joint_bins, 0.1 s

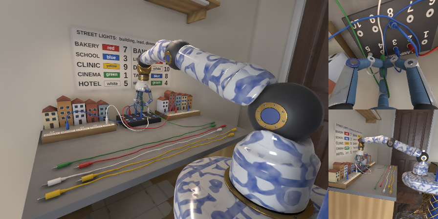R joints -2 63 -16 35 15 76 -54, 733 -34 80, 13 -2 -99, 69 72 8, 1, tips 0 -9 133, 6 4 134, -8 4 133. Torso joints 493. Base. Camera -45 341 279, 80 -55 -25, -56 -83 4

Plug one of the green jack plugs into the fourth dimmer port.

128 129 128 126 128 129 129 2 128 128 128 128 128 128 128 128 128 128 128 128 128
